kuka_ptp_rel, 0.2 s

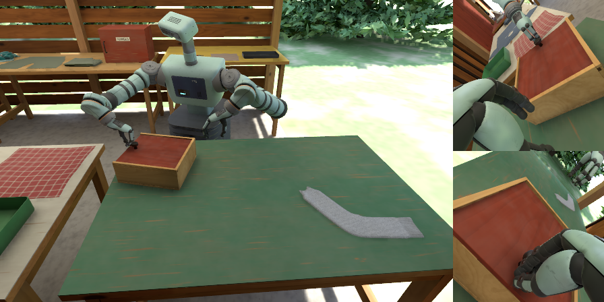R joints 79 37 -32 71 128 -109 -17, 597 -90 114, 1 3 -100, -10 99 3, 0, tips 13 35 105, 18 44 105, 4 35 102. L joints 57 69 -11 99 131 -100 5, 539 272 183, 4 -8 -100, -47 88 -9, 46, tips 13 -10 104, 18 -68 105, 3 -69 105. Torso joints 150. Base. Camera 1353 545 670, -81 -22 -55, -27 96 0

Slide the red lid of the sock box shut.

R: GRIP(0.5)
L: GRIP(45.9)
